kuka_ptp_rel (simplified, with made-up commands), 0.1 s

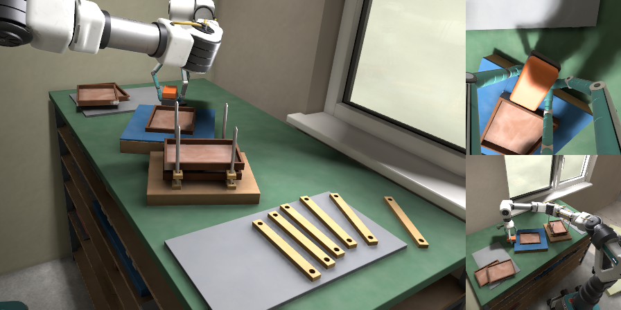R joints 60 66 -44 71 -105 102 -84, 541 -516 860, -5 5 -100, -13 -99 -5, 35, tips 0 -43 199, 4 13 194, -5 14 194. Torso joints 299. Base. Camera -730 -481 1290, 88 -17 -44, -15 -98 8

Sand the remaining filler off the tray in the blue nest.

PTP_REL {A1 0.66, A2 -0.63, A3 -0.43, A4 -0.78, A5 -0.37, A6 0.14, A7 -4.08}
GRIP(19.6)
